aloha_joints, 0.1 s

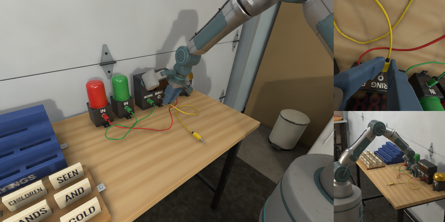R joints -26 40 95 12 25 -4, 629 314 58, 28 23 -93, -36 92 12, 13. Torso joints 119. Base. Camera -51 550 471, 79 -28 -55, -31 -95 4
[-0.452, 0.703, 1.652, 0.203, 0.434, -0.073, 0.14, 0.119, 0.000, 0.000, 0.000]

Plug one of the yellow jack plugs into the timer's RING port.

[-0.454, 0.722, 1.616, 0.185, 0.438, -0.051, 0.00, 0.119, 0.000, 0.000, 0.000]
